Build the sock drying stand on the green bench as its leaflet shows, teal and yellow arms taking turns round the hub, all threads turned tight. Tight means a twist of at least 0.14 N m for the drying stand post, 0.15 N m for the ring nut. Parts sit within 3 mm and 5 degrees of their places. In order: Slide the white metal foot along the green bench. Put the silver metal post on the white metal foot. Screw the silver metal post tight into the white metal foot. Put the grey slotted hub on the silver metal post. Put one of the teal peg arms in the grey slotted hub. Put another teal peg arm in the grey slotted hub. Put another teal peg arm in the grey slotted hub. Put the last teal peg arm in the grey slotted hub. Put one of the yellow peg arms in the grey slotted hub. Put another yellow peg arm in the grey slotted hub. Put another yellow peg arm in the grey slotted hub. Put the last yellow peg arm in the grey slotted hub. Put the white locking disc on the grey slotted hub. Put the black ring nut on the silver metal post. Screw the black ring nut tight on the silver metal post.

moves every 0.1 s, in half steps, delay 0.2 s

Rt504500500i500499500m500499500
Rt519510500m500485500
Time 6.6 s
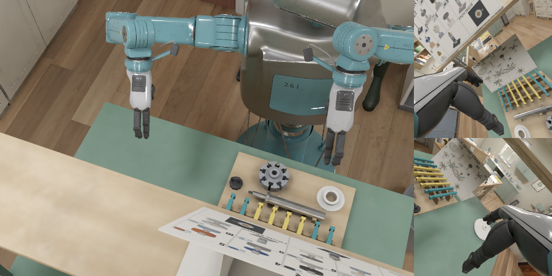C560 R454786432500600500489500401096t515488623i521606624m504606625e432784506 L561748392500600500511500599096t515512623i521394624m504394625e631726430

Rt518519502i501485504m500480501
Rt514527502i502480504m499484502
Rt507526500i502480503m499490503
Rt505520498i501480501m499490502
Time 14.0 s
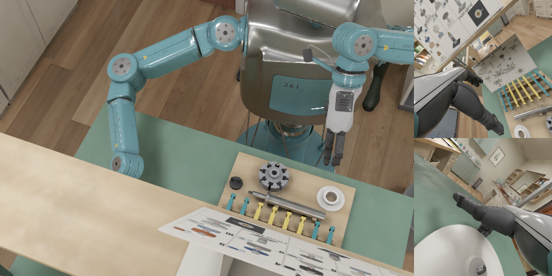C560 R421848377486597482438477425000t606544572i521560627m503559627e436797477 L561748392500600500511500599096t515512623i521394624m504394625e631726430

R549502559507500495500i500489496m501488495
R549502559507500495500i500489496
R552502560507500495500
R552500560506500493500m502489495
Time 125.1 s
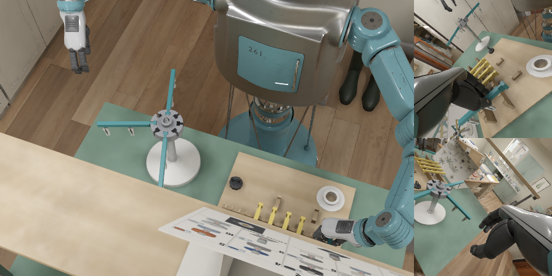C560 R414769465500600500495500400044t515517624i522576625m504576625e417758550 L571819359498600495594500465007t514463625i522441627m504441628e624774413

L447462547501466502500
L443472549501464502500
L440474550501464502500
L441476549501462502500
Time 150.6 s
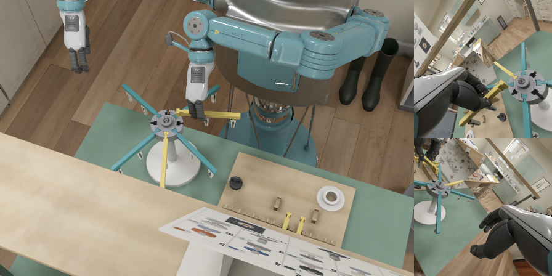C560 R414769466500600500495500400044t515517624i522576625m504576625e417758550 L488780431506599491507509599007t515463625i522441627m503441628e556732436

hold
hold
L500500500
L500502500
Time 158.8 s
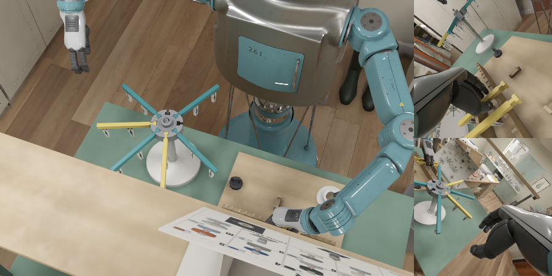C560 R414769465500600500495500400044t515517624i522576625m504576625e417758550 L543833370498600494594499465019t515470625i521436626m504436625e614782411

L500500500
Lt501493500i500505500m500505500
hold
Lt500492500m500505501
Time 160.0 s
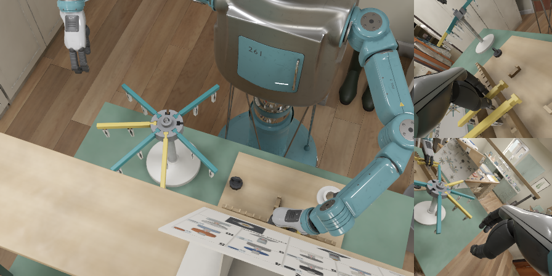C560 R414769465500600500495500400044t515517624i522576625m504576625e417758550 L543833370498600494593500465007t515463625i522441627m504441628e614782411

hold
L500470500
L498436501
L492414507500494500500
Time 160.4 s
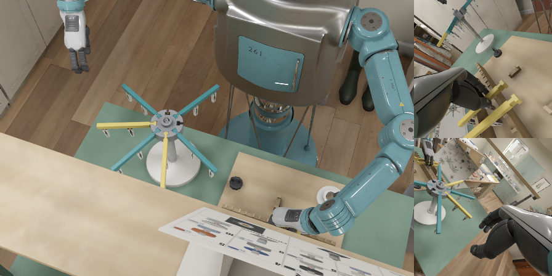C560 R414769465500600500495500400044t515517624i522576625m504576625e417758550 L543833370499600494593499465007t514463626i522441627m503441628e614782411

L485416516500486500500
L476434526500476500500
L468454535501468502500e525474504
L464468541499466503500e523478504
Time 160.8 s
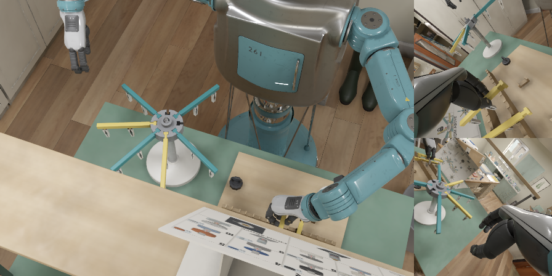C560 R414769465500600500495500400044t515517624i522576625m504576625e417758550 L541816372499600494596499471007t514463626i522441627m503441628e616776411

L462472542499464503500e516478503
L462474542501464502500
L461474540501462502500
L461472540501462502500
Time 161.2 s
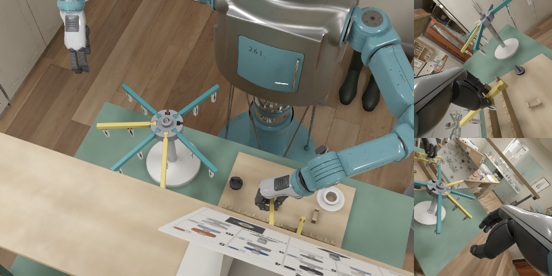C560 R414769465500600500495500400044t515517624i522576625m504576625e417758550 L533809381500600493600500497007t514463626i522441627m503441628e620771411

L462472542501464502500
L462472542499464503500
L462474542498464501500
L462474542500462500500
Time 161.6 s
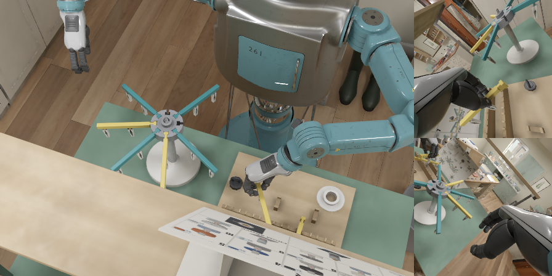C560 R414769465500600500495500400044t515517624i522576625m504576625e417758550 L525803389501600493597501524007t514463626i522441627m503441628e619766411

L461474540501462502500
L461472540501464502500
L462472542500464500500
L462474542498464501500e437462502
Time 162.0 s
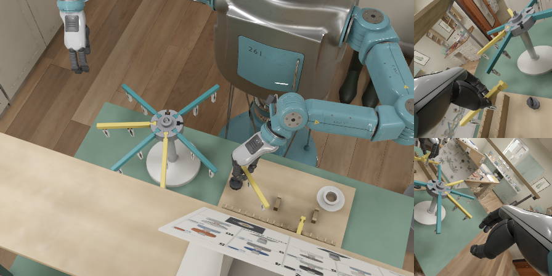C560 R414769465500600500495500400044t515517624i522576625m504576625e417758550 L517797398502600493587502549007t514463626i522441627m503441628e611761410

L461474540498464501500e432462506
L461472540501462502500e427466510
L462472542501462502500e428466514
L462472542498464501500e424466519
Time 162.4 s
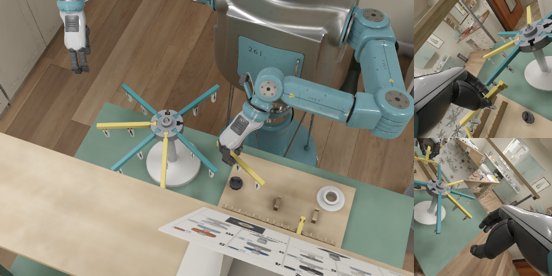C560 R414769465500600500495500400044t515517624i522576625m504576625e417758550 L509791407503600493571503571007t514463626i522441627m503441628e598754410

L462474542498464501500e424466526
L462474542498464501500
L464474541500464500500e427462538
L462474542500464500500e431444551
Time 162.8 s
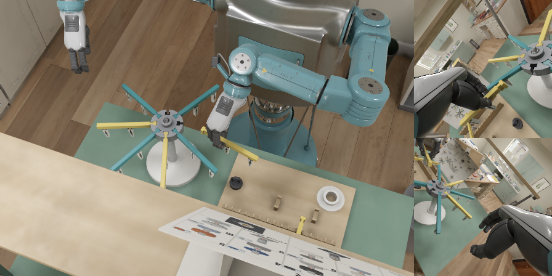C560 R414769465500600500495500400044t515517624i522576625m504576625e417758550 L501785416504600493549504587007t514463626i522441627m503441628e582746414

L461474540498464501500e436434562
L461472540498464501500e438438570
L463476539499464503500e439460565
L471500532499472503500e450490544
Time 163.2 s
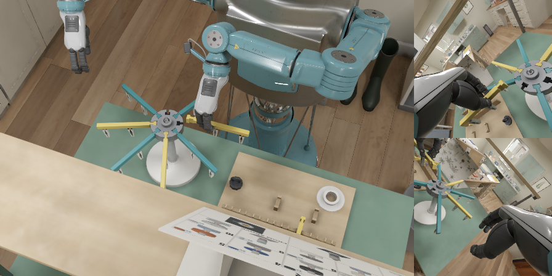C560 R414769465500600500495500400044t515517624i522576625m504576625e417758550 L493780425506600494524504597007t514463626i522441627m503441628e567736425

L479526523500480500500e458512526
L489544510500490500500e475520507
L497548503e490520495
L501532502
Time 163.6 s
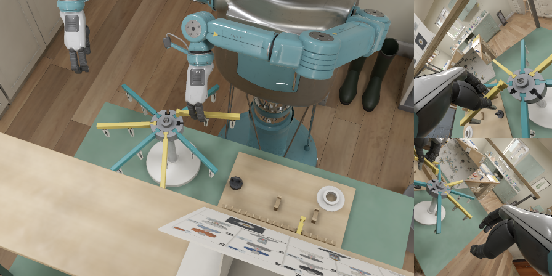C560 R414769465500600500495500400044t515517624i522576625m504576625e417758550 L488782431506600495505504600007t514463626i522441627m503441628e556732435

hold
L500500500
hold
L500502500501498497500
L498508501500496494500
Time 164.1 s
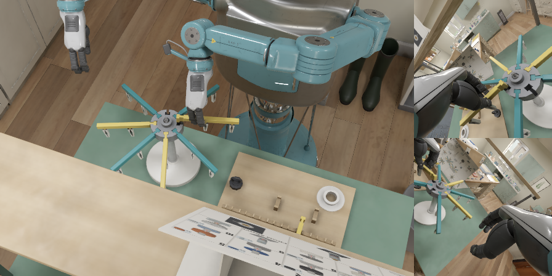C560 R414769465500600500495500400044t515517624i522576625m504576625e417758550 L487787431506600495505505600007t514463626i522441627m503441629e555735435

L496514501496494489500
L498516501
L500514500
L500508500
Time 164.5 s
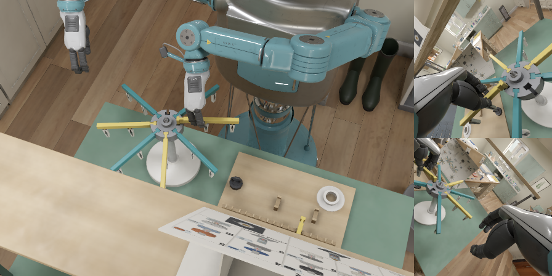C560 R414769465500600500495500400044t515517624i522576625m504576625e417758550 L487789431511599494502506600007t514463626i522441627m503441629e552736437

hold
hold
L500500500
L500502500
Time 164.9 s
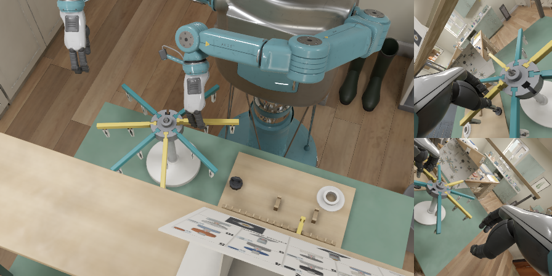C560 R414769465500600500495500400044t515517624i522576625m504576625e417758550 L487791431511599494502506600007t514463626i522441627m503441629e551737437

L500510500502500499500
L500518500
L499522498501500497500
L500522500
L500514500e498514494
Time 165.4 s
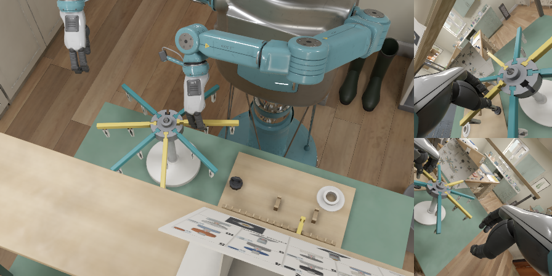C560 R414769465500600500495500400044t515517624i522576625m504576625e417758550 L487793431512599494502505600007t514463626i522441627m503441629e551738436

hold
hold
hold
hold
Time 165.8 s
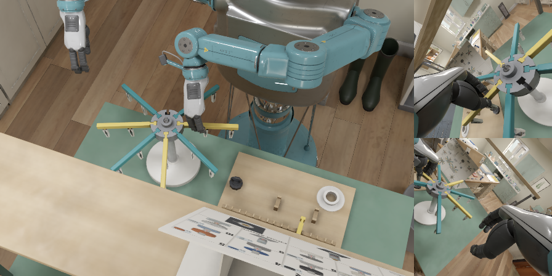C560 R414769465500600500495500400044t515517624i522576625m504576625e417758550 L487796431512599495502505600007t514463626i522441627m503441629e550740436

hold
hold
L500502500
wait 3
L499500492500512500500t499498499i500503499m500504499
L498500484500524500500t501500500i500501500m500501500
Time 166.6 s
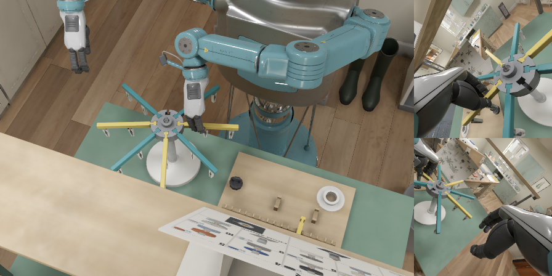C560 R414769465500600500495500400044t515517624i522576625m504576625e417758550 L487796431512599495502505600007t514463626i522441627m503441629e550740436

L498502477500532500500t500501500i500499500m500499500e529512468
L497502475500536500500t500501500i500498500m500497500e533520462
L495500474500538500500i500497500
L492500473500538500500t500502500i500497500m500497500
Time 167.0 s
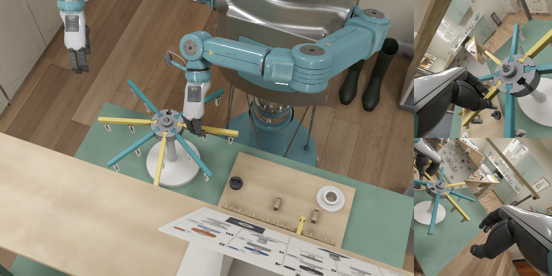C560 R414769465500600500495500400044t515517624i522576625m504576625e417758550 L487796428512599493516505599010t514465626i522441627m503441629e554741432

L490500474500538500500t501506499i500494499m501494498e535494479
L488500474500538500500t501505499i499497499m501496498e530494483
L487500475500538500500t501503499m501498497e531502480
L485500478501540502500t500500499i499501499m500501498e528510479
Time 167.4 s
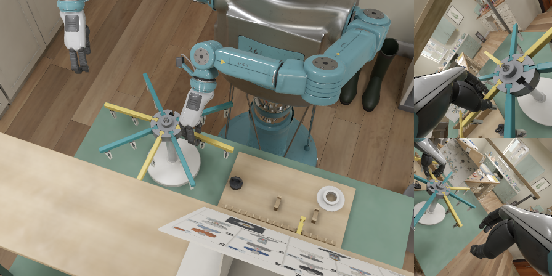C560 R414769465500600500495500400044t515517624i522576625m504576625e417758550 L485796422509599489547505588018t514469626i522436626m503436628e562742425

L483498478501540502500m500502499
L482500481502538499500
L480498482500538500500t500499500
L479500482500538500500
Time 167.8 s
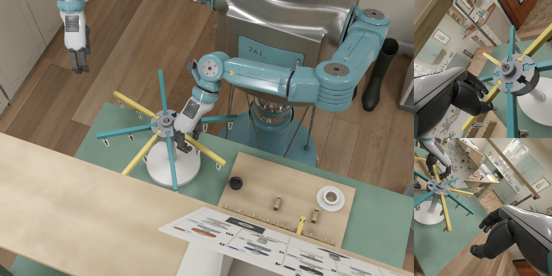C560 R414769466500600500495500400044t515517624i522576625m504576625e417758550 L482796418506599488568505574019t515471625i521437625m504436625e566744422

L479502482501538502500
L477500485501538502500
L476500487500538500500
L475500490500538500500
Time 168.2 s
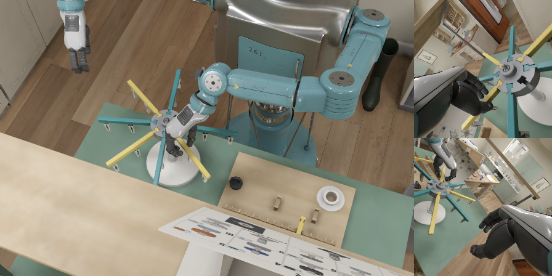C560 R414769465500600500495500400044t515517624i522576625m504576625e417758550 L477796414502599487585505552018t515470625i521437625m504436626e569748419

L476500492500538500500e496516500
L474500493500540500500
L473500495500540500500
L473502497501538502500
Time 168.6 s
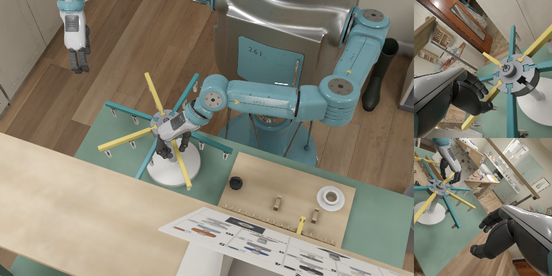C560 R414769465500600500495500400044t515517624i522576625m504576625e417758550 L471796411498599487597505522018t515470625i521437625m504436626e567753418

L476500498499534503500
L480500499498528501500
L489500500500516500500
hold
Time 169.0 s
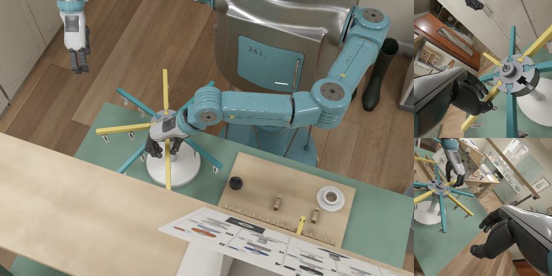C560 R414769465500600500495500400044t515517624i522576625m504576625e417758550 L466796411494599488600505498018t515470625i521437625m504436626e564757419

hold
hold
L509470501
L522446496499502498500e518460498
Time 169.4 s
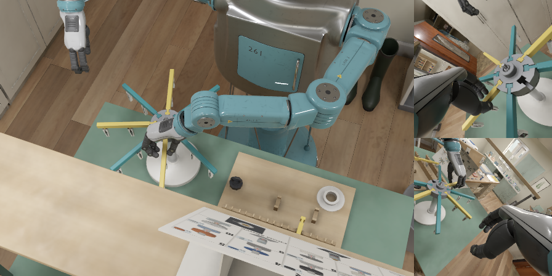C560 R414769465500600500495500400044t515517624i522576625m504576625e417758550 L465796411494599488599505491018t515470625i521437625m504436626e562758420

L552456479499504498500e544470482
L582482461501506497500e573494467
L596498449504508499500t500501500e584508463
L600502448504508499500e586510468
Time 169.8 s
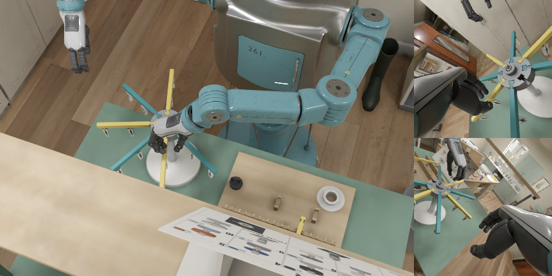C560 R414769466500600500495500400044t515517624i522576625m504576625e417758550 L475788407494599488599504489018t515470625i521437625m504436626e571754416

L599508451503508497500
L599514451503510497500
L596524449503510497500
L595534450503508497500
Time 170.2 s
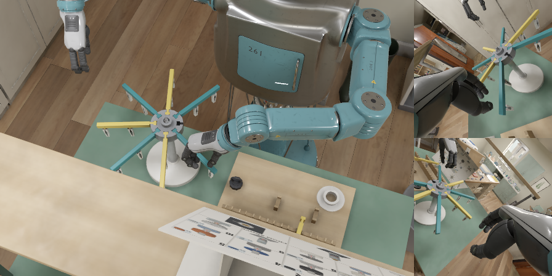C560 R414769465500600500495500400044t515517624i522576625m504576625e417758550 L493789397495599490599504483019t515471625i521437625m504436626e585756412

L590542454501508497500e566528495
L588550455501508497500e563528498
L586554456503508497500e556530501
L586556456503508497500e551534505
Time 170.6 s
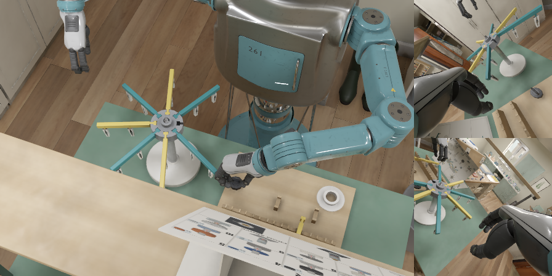C560 R414769465500600500495500400044t515517624i522576625m504576625e417758550 L513796387495600492597503477019t515471625i521437625m504436626e601762409

L584554456501508497500e545528507
L585554458501508497500
L587556457503508497500
L584556456503508497500
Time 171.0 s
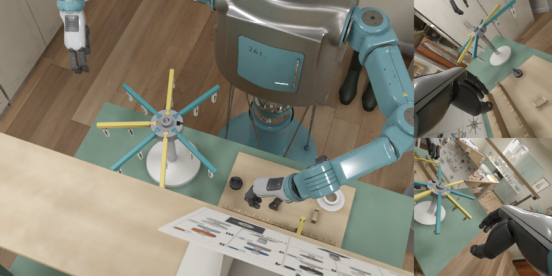C560 R414769465500600500495500400044t515517624i522576625m504576625e417758550 L532808377496600493596502471019t515471625i521437625m504436626e612769410

L575556460501508497500
L562558466501506497500
L539558479
L517552489499502498500
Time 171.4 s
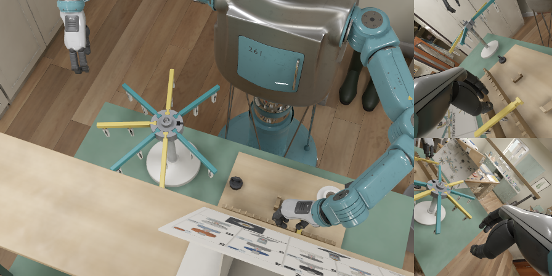C560 R414769465500600500495500400044t515517624i522576625m504576625e417758550 L550822368497600495594501465019t515471625i521437625m504436626e619776411

L503532497
hold
L500500500
hold
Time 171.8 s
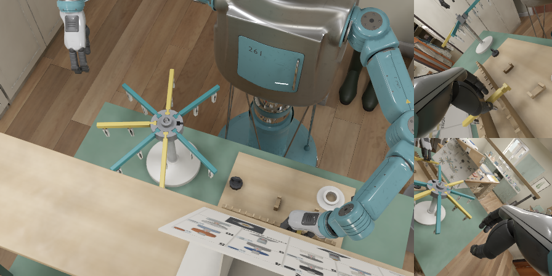C560 R414769465500600500495500400044t515517624i522576625m504576625e417758550 L552829366498600495593500464019t515471625i521437625m504436626e618780412

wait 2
L499508498
L499516498e500500500
L498520501
L498516501
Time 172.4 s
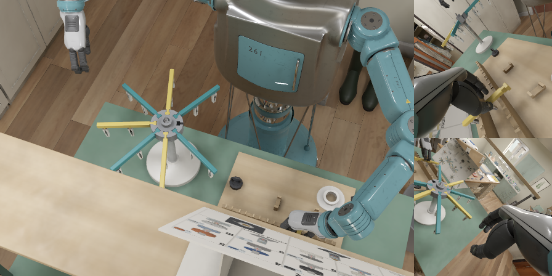C560 R414769465500600500495500400044t515517624i522576625m504576625e417758550 L552830366498600495593500464019t515471625i521437625m504436626e618780412

L500512500
L500504500
hold
hold
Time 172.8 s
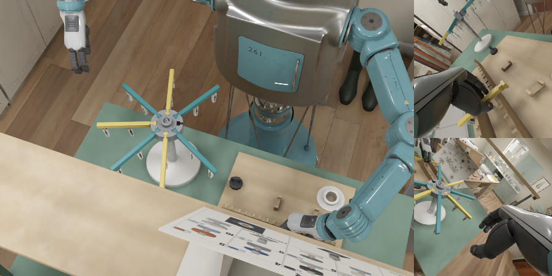C560 R414769465500600500495500400044t515517624i522576625m504576625e417758550 L552833366498600495593500464019t515471625i521437625m504436626e618781412

Lt501492500i500505500m500506500
Li501505500m500505500
Lt501492500m500505501
Lt501493500i500505500m500505500
Lt501489498m500506500
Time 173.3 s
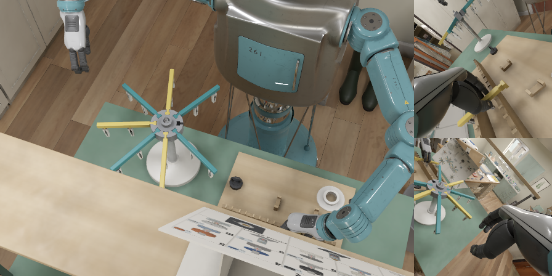C560 R414769465500600500495500400044t515517624i522576625m504576625e417758550 L552833366498600495593500464010t515466625i521440625m504441626e618781412

Lt501484496m500507499
Lt500486496i499505500m500507498
Lt499487496
Lt499489497m501507497
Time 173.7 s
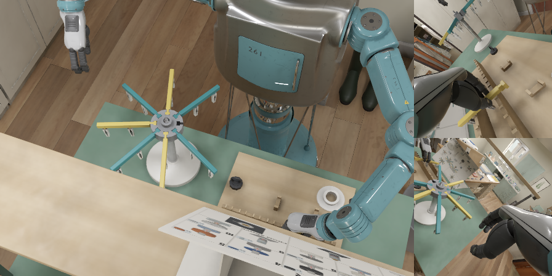C560 R414769465500600500495500400044t515517624i522576625m504576625e417758550 L552833366498600495593500464008t515464626i521441626m504442628e618781412

Lt498490497i500509497
hold
hold
L500470500
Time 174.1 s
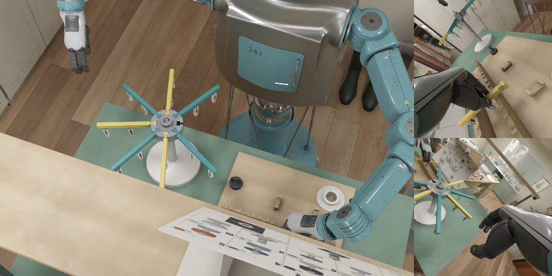C560 R414769465500600500495500400044t515517624i522576625m504576625e417758550 L552833366498600495593500464007t515464626i521442627m504442628e618781412

L500436500500498500500
L492414507500492500500
L485416516500486500500
L472434527498478501500e528468507
